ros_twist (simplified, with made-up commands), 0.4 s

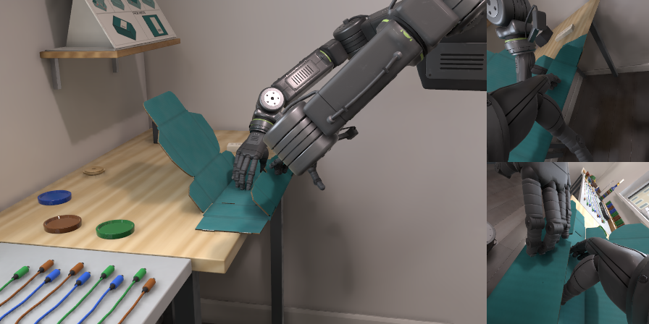R 500 -82 792, 6 3 -100, 6 100 3, 81, tips 12 -11 103, 18 89 104, 3 90 105, -10 90 102, -23 86 87. L 377 -63 804, 3 -1 -100, -83 55 -3, 81, tips 13 31 89, 18 -110 90, 4 -111 91, -7 -108 89, -26 -106 69. Base. Camera 20 1153 1221, 37 -89 -28, -93 -38 -3

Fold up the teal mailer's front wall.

right_twist: {linear: {x: 0.001, y: 0.000, z: -0.001}, angular: {x: 0.00, y: 0.00, z: 0.00}}
right_gripper: {position: 0.081}
right_thumb: {thumb_x: 0.000, thumb_y: 0.000, thumb_z: 0.000}
right_index: {index_x: 0.000, index_y: 0.000, index_z: 0.000}
right_middle: {middle_x: 0.000, middle_y: 0.000, middle_z: 0.000}
right_ring: {ring_x: 0.000, ring_y: 0.000, ring_z: 0.000}
right_little: {little_x: 0.000, little_y: 0.000, little_z: 0.000}
left_twist: {linear: {x: -0.110, y: -0.014, z: -0.047}, angular: {x: -0.12, y: -0.16, z: -0.09}}
left_gripper: {position: 0.081}
left_thumb: {thumb_x: 0.000, thumb_y: 0.000, thumb_z: 0.000}
left_index: {index_x: 0.000, index_y: 0.000, index_z: 0.000}
left_middle: {middle_x: 0.000, middle_y: 0.000, middle_z: 0.000}
left_ring: {ring_x: -0.005, ring_y: -0.005, ring_z: -0.004}
left_little: {little_x: 0.000, little_y: 0.003, little_z: 0.003}
cmd_vel: {linear: {x: 0.000, y: 0.000}, angular: {z: 0.000}}
